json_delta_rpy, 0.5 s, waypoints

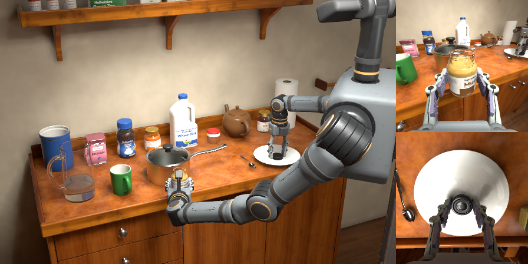R 394 -579 27, 0 0 -100, -74 -67 0, 49. L 633 -95 90, 40 -91 -9, -91 -41 0, 58. Camera 4 1212 925, 36 -84 -40, -92 -39 -1

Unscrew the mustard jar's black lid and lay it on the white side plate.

{"right": {"position": {"x": -0.1, "y": 0.4, "z": -3.7}, "rotation": {"roll": -0.1, "pitch": -0.1, "yaw": 0.0}, "grip": 0.38}, "left": {"position": {"x": -0.3, "y": -0.2, "z": 0.8}, "rotation": {"roll": -0.1, "pitch": -0.3, "yaw": 0.0}, "grip": 0.46}}
